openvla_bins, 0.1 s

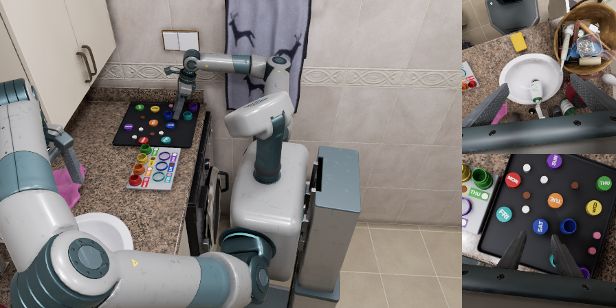R -239 -181 1626, -33 73 60, -12 -66 74, 50. L -371 103 812, 1 74 67, -22 66 -72, 128. Base. Camera 1918, -1 -74 -67

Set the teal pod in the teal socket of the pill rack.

135 124 138 129 134 132 100 128 128 128 128 128 128 255 128 128 128
